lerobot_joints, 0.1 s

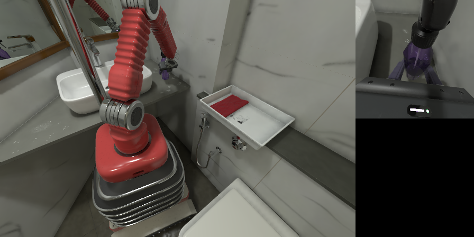R joints -47 31 111 -91 -31 -123, 367 578 31, -2 73 -68, 100 3 0, 56. Camera 59 -480 568, 27 67 -69, 93 -37 0
{"j1.pos": -47.1, "j2.pos": 30.7, "j3.pos": 111.2, "j4.pos": -91.1, "j5.pos": -30.9, "j6.pos": -122.7, "grip.pos": 44}

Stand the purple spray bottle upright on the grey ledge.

{"j1.pos": -47.0, "j2.pos": 30.7, "j3.pos": 111.2, "j4.pos": -91.3, "j5.pos": -30.9, "j6.pos": -122.5, "grip.pos": 38}
